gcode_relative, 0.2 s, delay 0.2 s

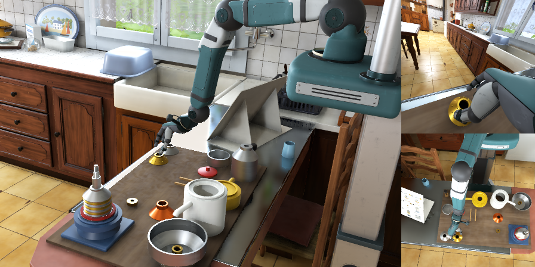R 643 -114 67, 33 32 -89, 69 -72 0, 36, tips 15 12 124, 15 82 125, 6 43 74. Camera -49 1162 750, 35 -85 -39, -91 -40 6

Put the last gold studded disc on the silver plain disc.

G91 G1 X-0.1 Y-0.4 Z-3.2 A0.0 B0.0 C0.0 S34.7
M100 (thumb) -0.1 3.6 0.0
M100 (index) 0.0 -2.6 0.0
